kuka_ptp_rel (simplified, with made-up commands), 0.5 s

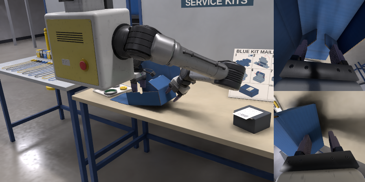R joints 58 39 -84 101 84 -47 54, 477 -68 887, 1 62 -78, -1 -78 -62, 52. L joints 79 38 -107 104 74 -69 -20, 482 173 889, 1 1 -100, -100 -1 -1, 68. Torso joints 397. Base. Camera -694 -838 1416, 71 62 -33, 64 -77 -7

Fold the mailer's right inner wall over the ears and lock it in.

R: PTP_REL {A1 0.94, A2 -1.37, A3 -0.96, A4 -0.17, A5 -2.55, A6 -1.84, A7 2.85}
R: GRIP(54.8)
L: PTP_REL {A1 0.03, A2 0.05, A3 -0.04, A4 0.02, A5 0.00, A6 0.01, A7 -0.03}
L: GRIP(65.7)
